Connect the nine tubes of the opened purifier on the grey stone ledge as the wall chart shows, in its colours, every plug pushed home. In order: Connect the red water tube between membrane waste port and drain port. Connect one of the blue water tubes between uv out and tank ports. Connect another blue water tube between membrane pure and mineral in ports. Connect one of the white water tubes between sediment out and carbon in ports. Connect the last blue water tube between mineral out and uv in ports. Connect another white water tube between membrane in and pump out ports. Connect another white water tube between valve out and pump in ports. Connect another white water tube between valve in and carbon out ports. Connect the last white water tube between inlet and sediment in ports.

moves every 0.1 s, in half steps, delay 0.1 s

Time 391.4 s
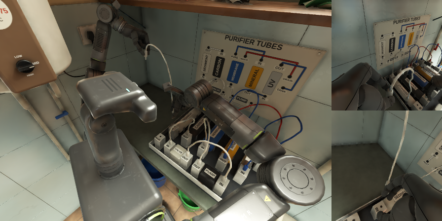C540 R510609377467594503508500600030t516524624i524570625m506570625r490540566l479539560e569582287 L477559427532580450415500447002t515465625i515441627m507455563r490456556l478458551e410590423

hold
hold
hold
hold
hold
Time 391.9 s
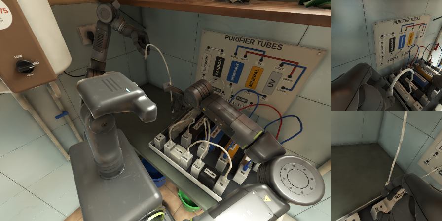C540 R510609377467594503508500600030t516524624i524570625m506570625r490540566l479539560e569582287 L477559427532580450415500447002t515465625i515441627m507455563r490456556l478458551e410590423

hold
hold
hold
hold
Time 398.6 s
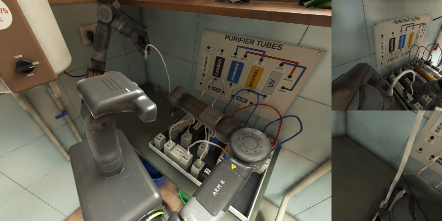C540 R510629403475596514545499589015t515532624i524562625m506562625r490540566l479539560e556583308 L477559427532580449415500447002t515465625i516441627m507455563r490456556l478458551e410590423

Rt500504500i500495500m500496500
Rt500499500i500495500m500495500
Rt500501500i499499500m500499500
Rt501509497i499498498m500497498r500500499l500500499
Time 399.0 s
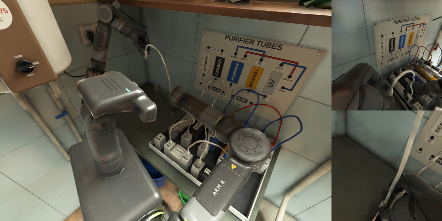C540 R510629403475596514545499589009t515533625i524557626m506558626r490540566l479539560e556583308 L477559427532580450415500447002t515465625i516441627m507455563r490456556l478458551e410590423

Rt502518494i499496498m500496497r500500497l501500497
Rt502520493i499493497m500493496
Ri498492497m499492496r500500497l501501497
Rt501516495i498491497m499490496r500500497l501500497
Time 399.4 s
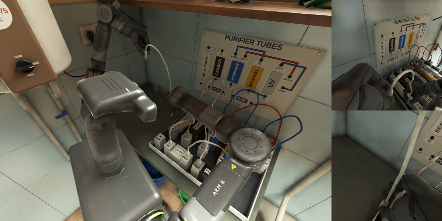C540 R510629403475596514545499589006t516537624i524558625m507558625r490540564l479539557e556583308 L477559427532580450415500447002t515465625i516441627m507455563r490456556l478458551e410590423

Rr500500497
Rr500500497l500500498
Rt501516494r500500497l500500498
hold
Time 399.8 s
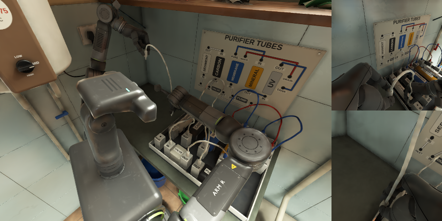C540 R510629403475596514545499589006t515537624i524557625m506558625r490540560l479539554e556583308 L477559427532580450415500447002t515465625i516441627m507455563r490456556l478458551e410590423

Rm500491495r500501498l500501498
hold
hold
Rr499501499l500501499
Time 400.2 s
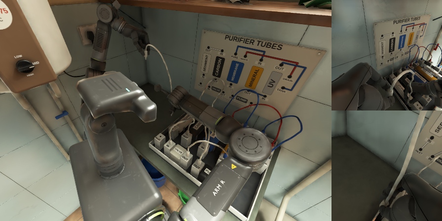C540 R510629403475596514545499589006t515537624i524557625m506558625r490540558l479540552e556583308 L477559427532580449415500447002t515465625i516441627m507455563r490456556l478458551e410590423

hold
hold
Rm499490495r500501499l500501499
hold
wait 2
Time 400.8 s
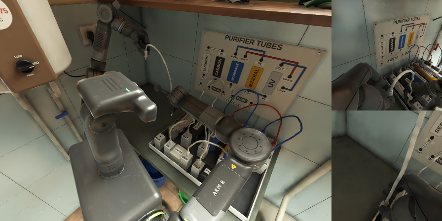C540 R510629403475596514545499589006t515537624i524557625m506558625r490542556l478542551e556583308 L477559427532580450415500447002t515465625i516441627m507455563r490456556l478458551e410590423

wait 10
Lt502483494
hold
hold
hold
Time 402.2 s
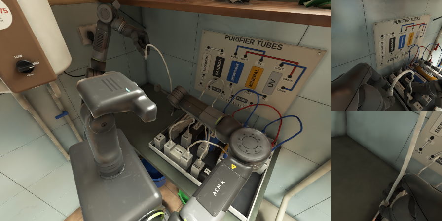C540 R510629403475596514545499589006t515537624i524557625m506558625r490542556l478542551e556583308 L477559427532580449415500447002t515465625i516442627m507455563r490456556l478458551e410590423

R500492496501498498500 L511500490500502500500
R503484495501494498500 L525502482500508500500
R507472492501490498500 L546510467501516498500
R510462492501488498500 L558520451503524499500
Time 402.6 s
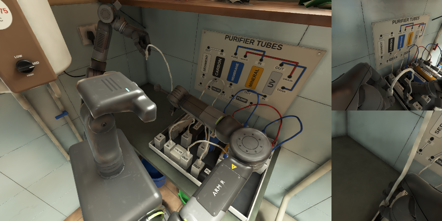C540 R510627403475596514543498590006t515537624i524557625m506558625r490542556l478542551e557583307 L480559425531580448414500449002t515465625i516442626m507455563r490456556l478458551e412590424

R512454488503486499500 L563534433504530498500
R513452487503484499500 L560544419504534498500e504516505
R516452484503482499500 L550556413502534497500t502481493i503519493
R518452481501482498500 L541564412501534498500t502478492i504522492
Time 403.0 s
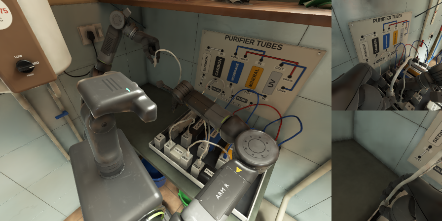C540 R512621401474596513535497594006t515537624i524557625m506558625r490542556l478542551e558582304 L490565415522581446407502464002t515465625i516442626m507455563r490456556l478458551e414592425

R521454477501482498500 L533570413501534498500t503475490i505525489
R523460474501482498500 L528574414501534498500t503473488i505528487
R527470470503482499500 L523578416502534497500t503470486i505531485
R529478466503482499500 L518584420502534497500t504467485i507532484
